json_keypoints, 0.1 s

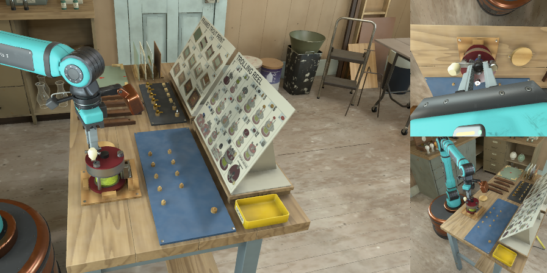R 401 -400 150, 0 1 -100, 12 99 0, 22. Camera 113 -1252 742, 53 65 -54, 80 -60 6
{"arm": {"points": [401.6, -400.7, 269.6, 398.8, -420.8, 149.5, 403.8, -379.3, 149.7]}}

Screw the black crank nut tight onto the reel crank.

{"arm": {"points": [401.4, -400.1, 270.3, 394.4, -407.6, 150.3, 408.1, -393.0, 150.3]}}
